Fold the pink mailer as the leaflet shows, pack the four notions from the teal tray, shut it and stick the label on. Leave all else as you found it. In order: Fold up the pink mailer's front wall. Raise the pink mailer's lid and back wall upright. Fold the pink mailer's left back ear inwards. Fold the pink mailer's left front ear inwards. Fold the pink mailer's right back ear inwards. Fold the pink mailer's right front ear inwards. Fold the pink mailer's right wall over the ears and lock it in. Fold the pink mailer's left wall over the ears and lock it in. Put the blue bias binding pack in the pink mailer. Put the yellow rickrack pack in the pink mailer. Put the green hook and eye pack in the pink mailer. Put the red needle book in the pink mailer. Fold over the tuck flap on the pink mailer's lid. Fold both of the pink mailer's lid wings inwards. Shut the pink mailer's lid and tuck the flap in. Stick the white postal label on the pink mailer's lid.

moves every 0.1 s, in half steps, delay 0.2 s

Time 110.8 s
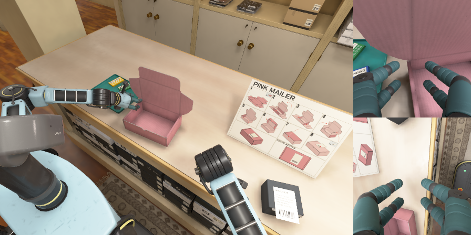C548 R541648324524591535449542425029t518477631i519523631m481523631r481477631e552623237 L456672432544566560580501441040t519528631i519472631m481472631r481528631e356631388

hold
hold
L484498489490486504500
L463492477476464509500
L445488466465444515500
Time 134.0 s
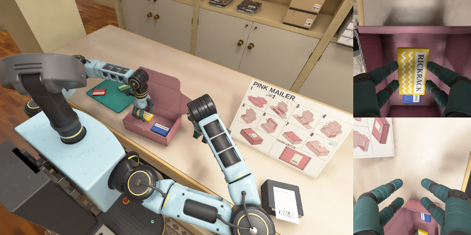C548 R539648366524591535449542425029t518477631i519523631m481523631r481477631e549624279 L469685416500600500545500589044t518531630i519470631m481470631r481530631e396633440

L498538500
L498528500t500493499i500510498m500511498r500489498
Lt500498500i500503500m500504500r500496500
Lt500501500i500499500m500499500r500501500
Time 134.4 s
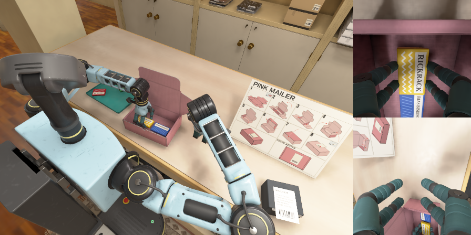C548 R538648366524591535449542425029t518477631i519523631m481523631r481477631e549624279 L469694416500600500545500589044t518531630i519470631m481470631r481530631e396636440

Lt500503500i500497500m500497500r500503500
L498502498t500505500i500495500m500495500r500505500
Lt500507500i500493500m500494500r500507500
Lt500504500r500505500
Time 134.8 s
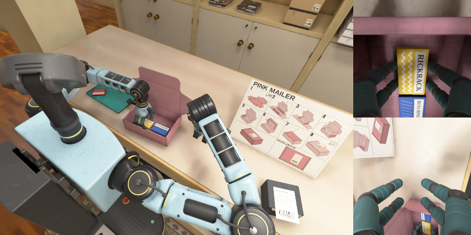C548 R539648366524591535449542425029t518477631i519523631m481523631r481477631e549624279 L468695416500600500545500589049t518533631i519468631m481467631r481533631e396637440

Li500497500
hold
hold
L498458500
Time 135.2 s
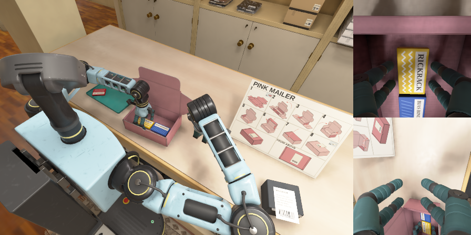C548 R539648366524591535449542425029t518477631i519523631m481523631r481477631e549624279 L468695416500600500545500589059t518538631i519462631m481462631r481538631e396637440

L498416500
L498394500
L490402500500498500500t500501500i500499500m500499500r500501500
L460418507500482500500e464458503
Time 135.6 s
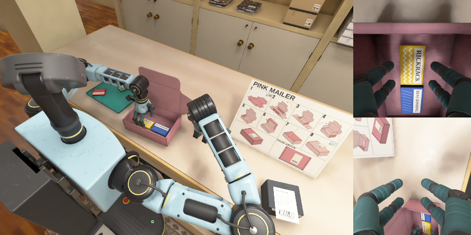C548 R539648366524591535449542425029t518477631i519523631m481523631r481477631e549624279 L469684416500600500545500589059t518538631i519462631m481462631r481538631e396632440

L421436515500462500500e426466501
L381458526500444500500i500499500e380480496
L353480535500434502500e349492483
L344494548498430502500
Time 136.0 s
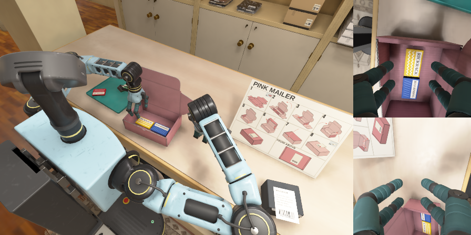C548 R539648366524591535449542425029t518477631i519523631m481523631r481477631e549623279 L458671419501600500528499596061t518539631i519462631m481462631r481538631e384626440

L352500563498428502500
L371504583498426502500
L396504602500426504500
L433502628500432504500
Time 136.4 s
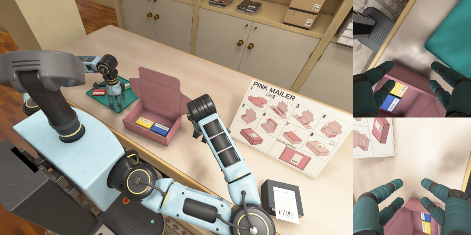C548 R538648366524591535449542425029t518477631i519523631m481523631r481477631e549623279 L432670429502600500485500599061t518539631i519461631m481461631r481538631e356627432

L467502645500440502500
L494504658502454502500
L512504659502470502500
L521506653504484502500
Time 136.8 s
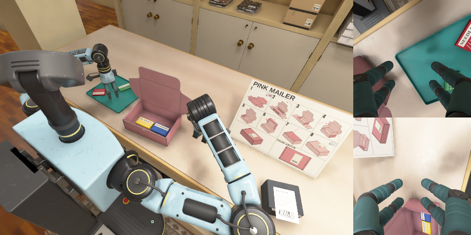C548 R538648366524591535449542425029t518477631i519523631m481523631r481477631e549623279 L424670454501600499450501586061t518539631i519461631m481461631r481539631e352628430

L523512641e581496535
L521534627e579500531
L518550609504498500500e575504525
L511546570
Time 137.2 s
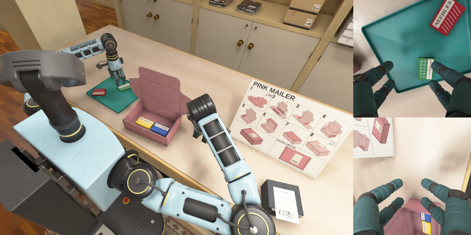C548 R538648367524591535449542425029t518477631i519523631m481523631r481477631e549623279 L428672479500600499444501583061t518539631i519461631m481461631r481539631e366628436

hold
L500510508
hold
hold
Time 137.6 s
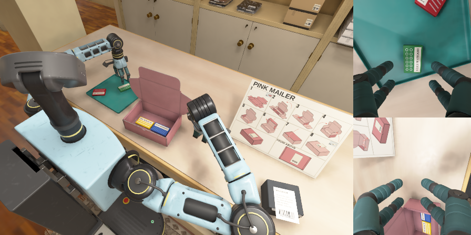C548 R538648367524591535449542425029t518477631i519523631m481523631r481477631e549623279 L430677489500600499443501582061t518539631i519461631m481461631r481539631e372629438

L500536498502502500500
L500568498
L498582498500502500500
L496574498
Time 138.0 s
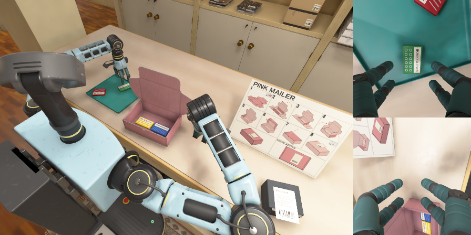C548 R538648366524591535449542425029t518477631i519523631m481523631r481477631e549623279 L430683489500600500444500583061t518539631i519461631m481461631r481539631e372631438

L496558498
L498542498
L500524498
L500512498
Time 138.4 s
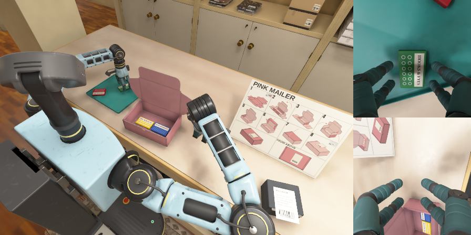C548 R538648367524591535449542425029t518477631i519523631m481523631r481477631e549623279 L429694489500600500444500583061t518539631i519461631m481461631r481539631e372634438

hold
Lt500494500i500506500m500506500r500494500
Lt500498500i500503500m500503500r500497500
Lt500494500i500509499m500509499r500491499
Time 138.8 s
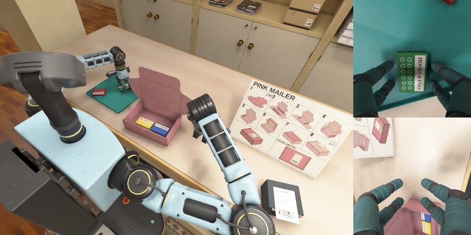C548 R538648367524591535449542425029t518477631i519523631m481523631r481477631e549623279 L429695489500600500444500583060t518538631i519462631m481462631r481538631e372635438

Lt500495500i500505500m500505500r500495500
Li500505500m500505500r500495500
Lt500495500i500504500m500500501r500500501
Lt500498500i500505500m500505500r500495500
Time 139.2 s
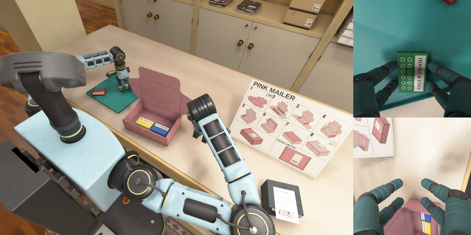C548 R538648367524591535449542425029t518477631i519523631m481523631r481477631e549623279 L429695489500600500444500583047t518532631i519468631m481468631r481532631e372635438

Lt500494499i500512498m500512498r500488498
Lt500490498i500518496m500519496r500482496
Lm500517496
Lt500490498i500516496
hold
Lr500483496
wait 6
L500500496
hold
hold
L498500498
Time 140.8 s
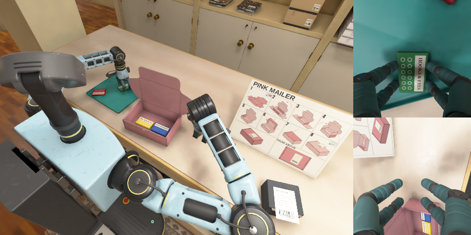C548 R538648367524591535449542425029t518477631i519523631m481523631r481477631e549623279 L430695488500600500444500583044t518531631i519470631m481470631r481530631e372635438

hold
L498496498
L498474498
L498444494500504500500
L495406474500516500500
L488384448500530500500
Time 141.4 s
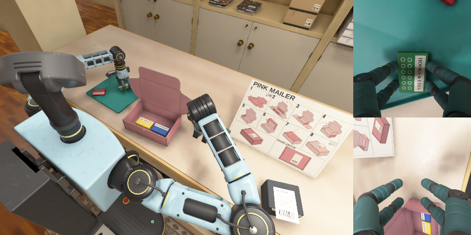C548 R538648367524591535449542425029t518477631i519523631m481523631r481477631e549623279 L429692488500600500444500583044t518531631i519470631m481470631r481530631e371634438

L481392411500542500500
L474418379500552500500
L471454355498562500500
L472482341498570502500
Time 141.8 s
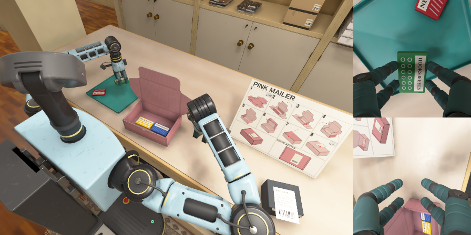C548 R538648367524591535449542425029t518477631i519523631m481523631r481477631e549623279 L428674478500600501461499592044t518531631i519470631m481470631r481530631e362628435

L480498335498574502500
L494502334496574502500
L526504343496572502500e502492500
L557504358496566502500e545486526
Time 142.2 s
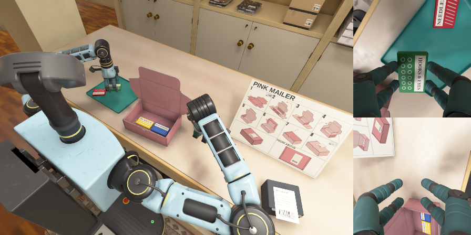C548 R538648366524591535449542425029t518477631i519523631m481523631r481477631e549623279 L424670451501600502502498600044t518531631i519470631m481470631r481530631e350628428

L596504381496554502500e594484551
L624502402496540500500e636488559
L643502427496524500500
L648506445
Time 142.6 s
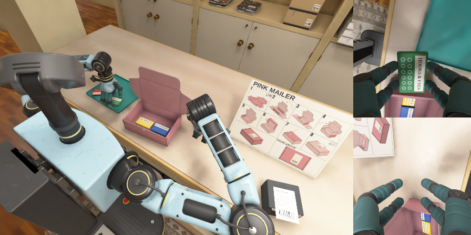C548 R538647366524591534449542425029t518477631i519523631m481523631r481477631e549623279 L435670427500600501539499592044t518531631i519470631m481470631r481530631e364626435

L642516459
L625524466
L583520477
hold
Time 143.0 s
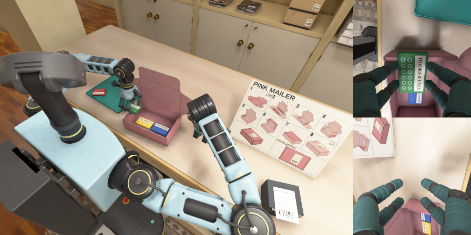C548 R539648366524591534449542425029t518477631i519523631m481523631r481477631e549623279 L461671418499600500545501589044t518531631i519470631m481470631r481530631e391626440

hold
hold
L498502500
R498502500 L500510500
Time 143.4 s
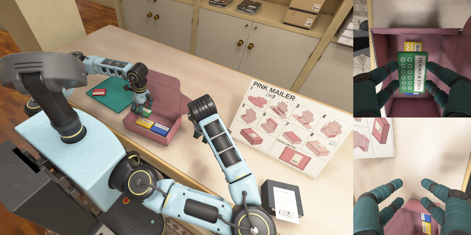C548 R539648366524591535449542425029t518477631i519523631m481523631r481477631e549623279 L468673416499600500545500589044t518531631i519470631m481470631r481530631e396626440

L500546500
L498582500
L496594498
L494582498
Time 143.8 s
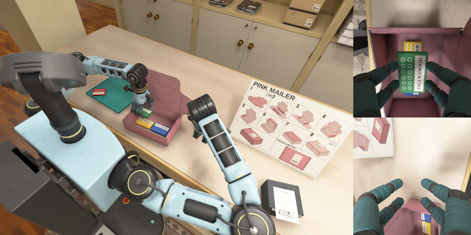C548 R539648366524591535449542425029t518477631i519523631m481523631r481477631e549623279 L469677416500600500545500589044t518531631i519470631m481470631r481530631e396629440

L496558498
L498540498t500493499i500512498m500512497r500487497
L498522498t500498499i500504499m500504499r500496499
Lt500501500i500499500m500499500r500501500
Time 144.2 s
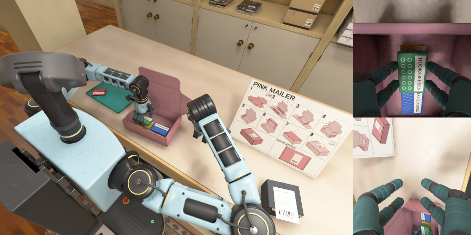C548 R538648367524591535449542425029t518477631i519523631m481523631r481477631e549623279 L468690416500600500545501589044t518531631i519470631m481470631r481530631e396635440

Lt500503500i500497500m500497500r500503500
Lt500505500i500495500m500495500r500505500
Lt500507500i500493500m500493500r500507500
Lt500504500r500505500
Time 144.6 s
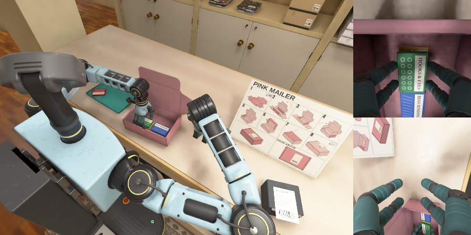C548 R538648366524591535449542425029t518477631i519523631m481523631r481477631e549623279 L468692416500600500545500589049t518533631i519468631m481468631r481533631e396635440

Lm500497500
Li500499500
hold
Lt500500501
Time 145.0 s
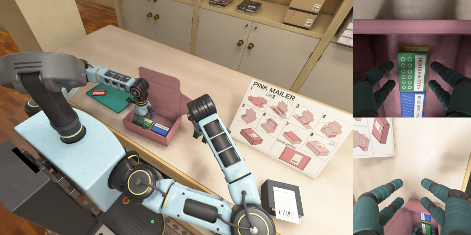C548 R538648366524591535449542425029t518477631i519523631m481523631r481477631e549623279 L468692416500600500545500589060t518538631i519462631m481462631r481538631e396635440

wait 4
L496502502
hold
hold
hold
L498458498
L498416498t500504500i500496500m500496500r500504500e502456502
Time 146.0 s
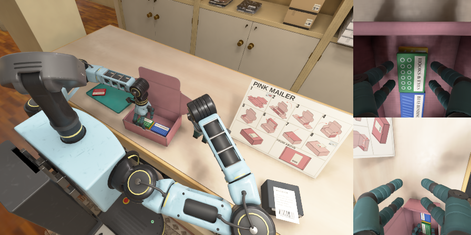C548 R538648366524591535449542425029t518477631i519523631m481523631r481477631e549623279 L468692416500600500545500589060t518538631i519462631m481462631r481538631e395635440

Re500496500 L496396500502498500500e500446502
L482406503502494500500
L433430522500482500500
L381450540500470500500
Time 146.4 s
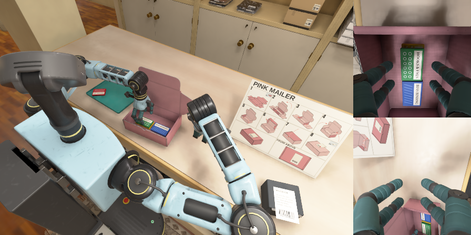C548 R538648366524591535449542425029t518477631i519523631m481523631r481477631e549623279 L468679416500600500545500590066t518541631i519459631m481459631r481541631e395628440

L348474555498464500500
L340490562500460500500
L345500573500460502500
L355502581500460504500
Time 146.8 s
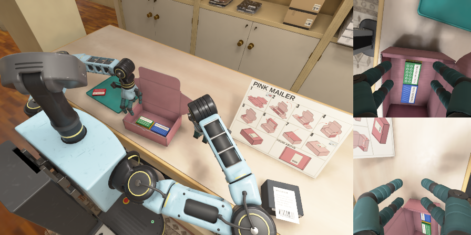C548 R538648367524591535449542425029t518477631i519523631m481523631r481477631e549623279 L448670423501600500529499596067t518542631i519458631m481459631r481542631e369626438

L366504597498460504500
L376504610500462502500
L385504624500470502500
L391504628502478502500
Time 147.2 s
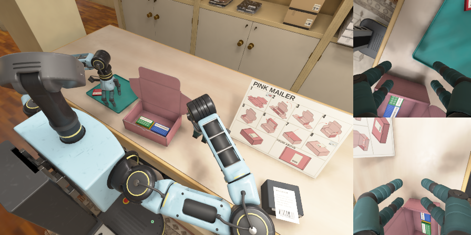C548 R538648366524591535449542425029t518477631i519523631m481523631r481477631e549623279 L424670439501600500504500600067t518542631i519458631m481459631r481542631e347628426

L397506628
L403512625502494502500
L414534613
L427554595
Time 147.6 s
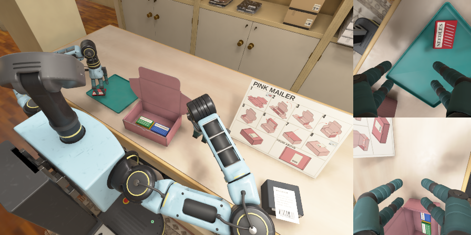C548 R538648367524591535449542425029t518477631i519523631m481523631r481477631e549623279 L405670461501600499492501600067t518542631i519458631m481459631r481542631e341629421

L452548562
L475528529
L492510508
hold
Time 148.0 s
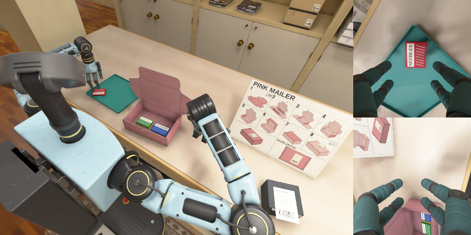C548 R538648367524591535449542425029t518477631i519523631m481523631r481477631e549623279 L394677477501600499492501600067t518542631i519458631m481459631r481542631e341630421

hold
hold
hold
L500502498
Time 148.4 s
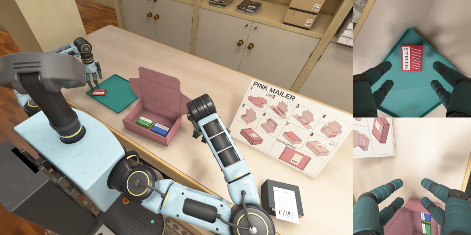C548 R538648367524591535449542425029t518477631i519523631m481523631r481477631e549623279 L393678477500600500492500600067t518542631i519458631m481459631r481542631e341630421

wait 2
L502536496
L502568494
L500582494
L498572496
L500556498
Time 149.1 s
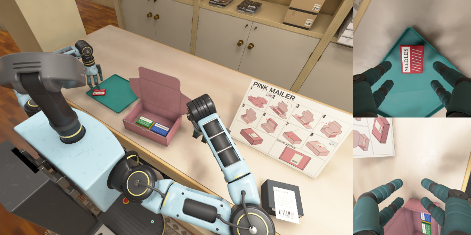C548 R538648367524591535449542425029t518477631i519523631m481523631r481477631e549623279 L394685477500600500492500600067t518542631i519458631m481459631r481542631e341631421

L500542498
L500524498
hold
hold
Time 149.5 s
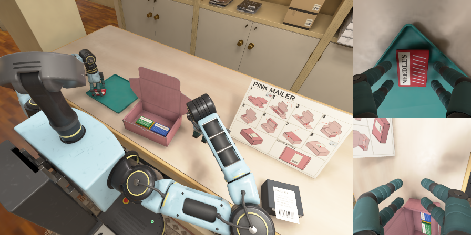C548 R538648367524591535449542425029t518477631i519523631m481523631r481477631e549623279 L394694477500600500492500600067t518542631i519458631m481459631r481542631e341632421

Lt500495500i500506500m500506500r500494500
L500502498t500499500i500503500m500502500r500498500
Lt500495500i500509500m500508500r500492500
Lt500495500i500505500m500505500r500495500
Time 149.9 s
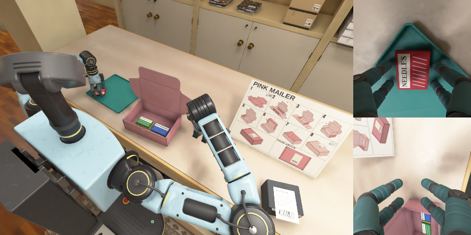C548 R538648367524591535449542425029t518477631i519523631m481523631r481477631e549623279 L394695477500600500492500600062t518539631i519461631m481461631r481539631e341632421

Li500505500m500505500r500495500
Lt500495500i500504500m500504500r500495500
Lt500498500i500503500m500503500r500497500
Lt500494499i500509499m500510499r500491499
Lt500490498i500516497m500516497r500485497
Lt500489497i500518496m500518496r500482496
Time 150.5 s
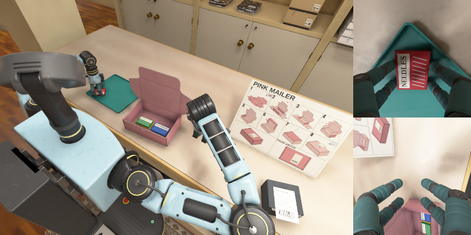C548 R538648367524591535449542425029t518477631i519523631m481523631r481477631e549623279 L394695477500600500492500600053t518535632i519465631m481465631r481535631e341632421

Lt500490498
Lr500483497
hold
hold
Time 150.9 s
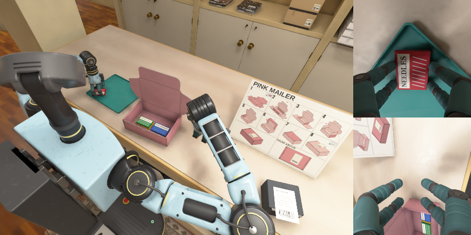C548 R538648367524591535449542425029t518477631i519523631m481523631r481477631e549623279 L394695477500600500492500600051t518534631i519467631m481467631r481534631e341632421

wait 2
L498472498
L502440494500502500500
L517400473500508500500
L536380447500514500500
L557392414500520502500
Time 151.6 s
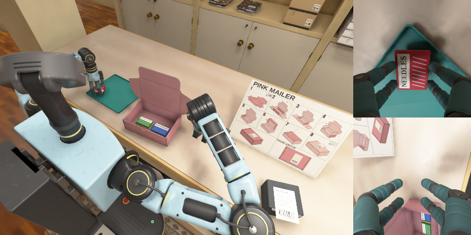C548 R538648367524591535449542425029t518477631i519523631m481523631r481477631e549623279 L394686476501600500493500600051t518534631i519467631m481467631r481534631e340631421

L576422391498526502500e508484506
Re502502504 L591460373498530502500e516488513
L601484366498532500500e529490525
L609498364498534500500e547494540
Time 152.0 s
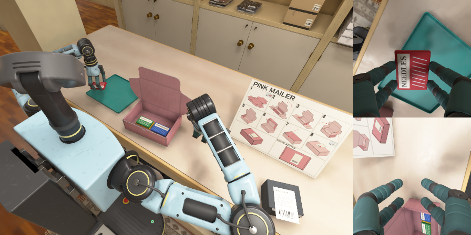C548 R538647367524591535449542425029t518477631i519523631m481523631r481477631e549623279 L407670459500600501507499600051t518534631i519467631m481467631r481534631e341628421

L615502370498534500500e570494555
L622504380498534500500e600492566
L632504391496534500500e624486568
L642502401496532498500e648484563
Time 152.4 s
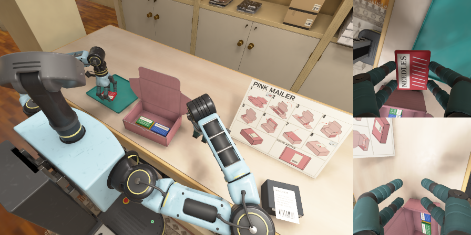C548 R538648367524591535449542425029t518477631i519523631m481523631r481477631e549623279 L427670436499600502527499596051t518534631i519467631m481467631r481534631e352627430

L647502409498526498500
L651502417498518498500
L655504423498512498500
L655504429
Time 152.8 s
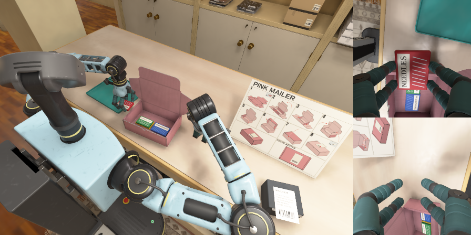C548 R538648367524591534449542425029t518477631i519523631m481523631r481477631e549623279 L453670421499600501543500590051t518534631i519467631m481467631r481534631e380625440

L652506433
L640514439
L624522446
L581522463
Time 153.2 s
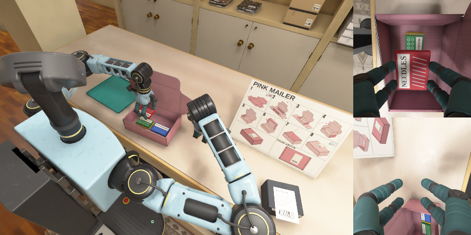C548 R539648366524591534449542425029t518477631i519523631m481523631r481477631e549623279 L480670409499600500545501589051t518534631i519467631m481467631r481534631e409624437

hold
hold
hold
hold
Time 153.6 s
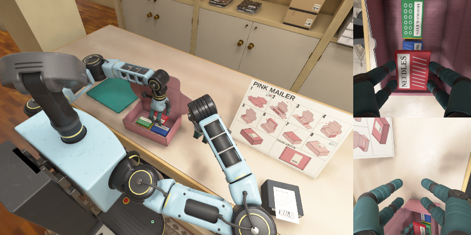C548 R539648366524591535449542425029t518477631i519523631m481523631r481477631e549623279 L490673405499600500545500589051t518534631i519467631m481467631r481534631e419625433

hold
hold
L500544500
L498582500
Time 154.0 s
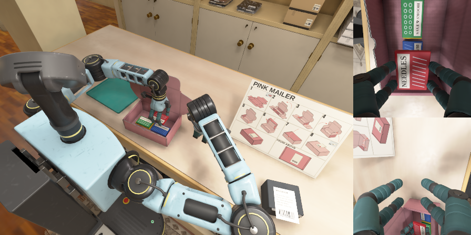C548 R539648366524591535449542425029t518477631i519523631m481523631r481477631e549623279 L490673405500600500545500589051t518534631i519467631m481467631r481534631e419625433

L498596500
L498580500
L498558498
L496540498t500493499i500513498m500513498r500487498
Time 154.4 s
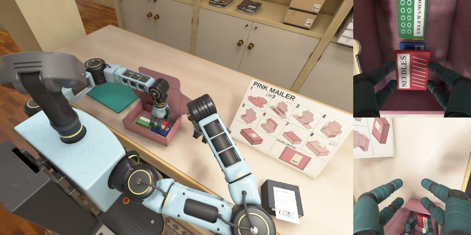C548 R539648367524591535449542425029t518477631i519523631m481523631r481477631e549623279 L491687405500600500545500589051t518534631i519467631m481467631r481534631e419631433

L496522500t500498500i500504500m500504500r500496500
L496510500t500501500i500499500m500499500r500501500
Lt500503500i500497500m500497500r500503500
Lt500505500i500495500m500495500r500505500
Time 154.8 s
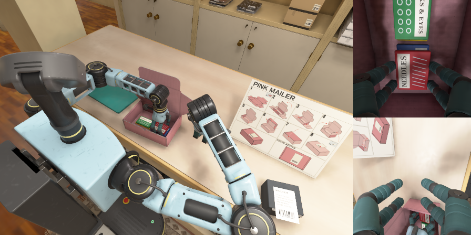C548 R539648366524591535449542425029t518477631i519523631m481523631r481477631e549623279 L490692405500600500545500589053t518535631i519466631m481466631r481535631e419634433

Lt500507500i500493500m500493500r500507500
Lt500504500i500495500m500495500r500505500
hold
hold
